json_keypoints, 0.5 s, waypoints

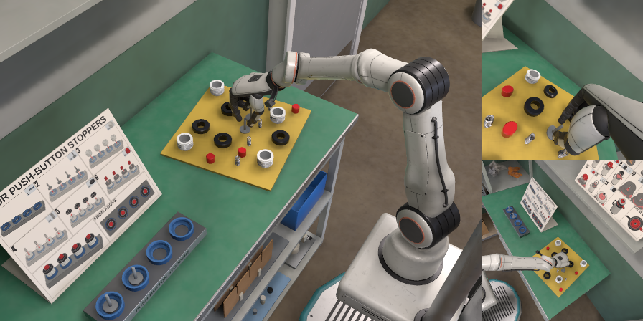R 688 -130 58, 6 0 -100, 100 6 6, 7, tips 22 46 177, 22 87 178, 9 62 105, -14 57 94, -30 55 84. Base. Camera 15 884 1201, 38 -56 -74, -83 -56 0
{"arm": {"points": [680.9, -130.7, 178.2, 674.8, -131.0, 57.6, 702.1, -129.5, 59.3], "thumb": [21.6, 45.7, 176.8], "index": [22.3, 87.0, 178.3], "middle": [8.8, 61.8, 105.2], "ring": [-13.7, 56.7, 93.7], "little": [-30.0, 55.4, 84.3]}, "base": [0.0, 0.0, 0.000]}

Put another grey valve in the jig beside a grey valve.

{"arm": {"points": [680.7, -130.8, 179.4, 678.4, -131.0, 58.9, 698.8, -129.8, 60.3], "thumb": [21.6, 51.8, 176.8], "index": [22.3, 80.5, 178.4], "middle": [9.0, 61.9, 104.8], "ring": [-13.8, 57.3, 93.0], "little": [-29.7, 55.3, 84.3]}, "base": [0.1, 0.2, 0.000]}
